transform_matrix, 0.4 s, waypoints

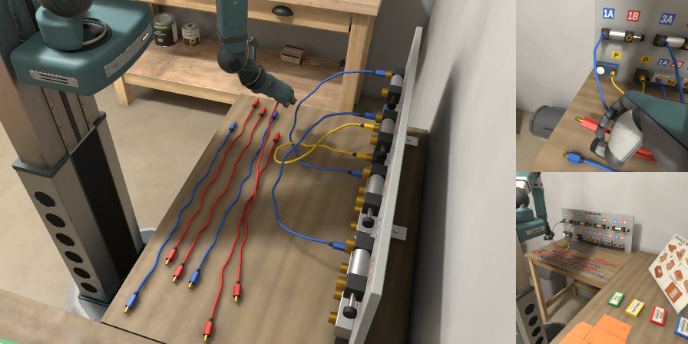R 443 289 100, -6 55 -83, 97 -15 -17, 0, tips 18 35 106, 19 52 108, 6 45 62. Base. Camera 694 -741 874, -21 67 -71, 95 30 0
matrix: 0.221 0.974 -0.057 0.443 0.821 -0.154 0.550 0.289 0.527 -0.168 -0.833 0.100; gripper: 0.000; thumb: 0.018 0.035 0.106; index: 0.019 0.052 0.108; middle: 0.006 0.045 0.062
base: 0.000 0.000 0.000

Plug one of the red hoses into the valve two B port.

matrix: 0.496 0.868 -0.025 0.456 0.704 -0.385 0.596 0.231 0.508 -0.314 -0.802 0.154; thumb: 0.022 0.059 0.090; index: 0.025 0.029 0.089
